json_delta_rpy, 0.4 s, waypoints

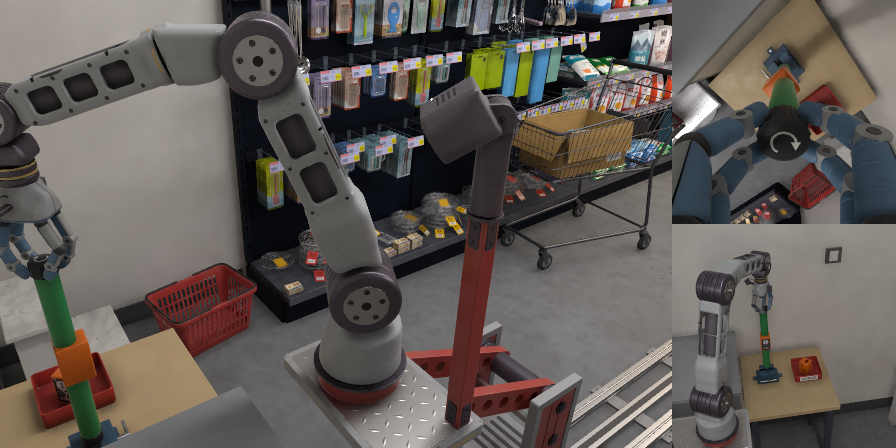R 739 -253 461, 0 0 -100, 78 -63 0, 23, tips 19 -19 146, 18 20 146, -18 18 146, -18 -19 146. Camera 770 646 926, -50 -74 -46, -83 56 0

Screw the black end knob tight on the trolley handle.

{"arm": {"position": {"x": 0.6, "y": 1.6, "z": 0.5}, "rotation": {"roll": -0.2, "pitch": -0.3, "yaw": -51.8}, "grip": 0.07, "thumb": {"thumb_x": -0.5, "thumb_y": 12.9, "thumb_z": -4.5}, "index": {"index_x": 0.0, "index_y": -17.8, "index_z": -6.8}, "middle": {"middle_x": 0.0, "middle_y": -19.0, "middle_z": -7.3}, "ring": {"ring_x": 0.0, "ring_y": 20.1, "ring_z": -8.2}}}
